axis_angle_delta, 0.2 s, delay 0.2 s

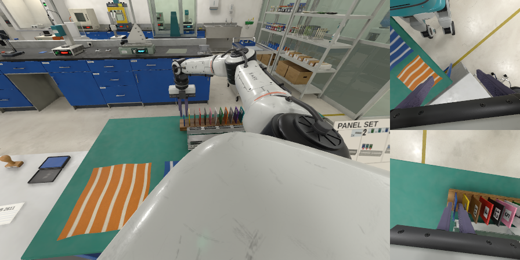R 467 -612 93, 0 0 -100, -84 -54 0, 18. L 405 173 338, 0 0 -100, 0 100 0, 128. Base. Head -62 42. Camera 109 -74 549, 35 -66 -67, -88 -47 0

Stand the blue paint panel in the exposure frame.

right position: -0.1 0.0 0.0; gripper: 0.0
left position: 0.0 0.0 0.0
base: 0.0 0.0 0.0
head: 0.1 0.0
